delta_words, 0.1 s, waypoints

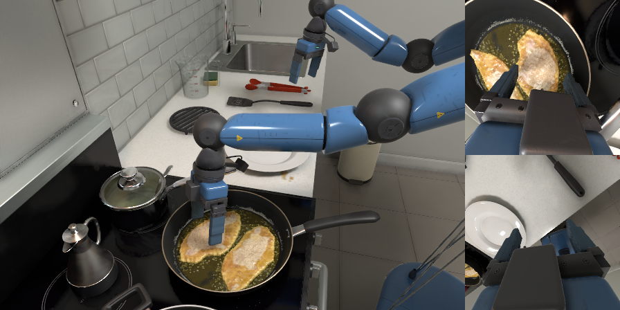R 231 417 1053, -13 99 5, 74 6 67, 94. L -73 548 506, -11 97 -21, -45 14 88, 94. Camera 585, -1 58 82, 100 2 0

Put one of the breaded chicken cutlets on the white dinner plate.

R right 0 tipaway 0 L right 2 down 3 cw 1
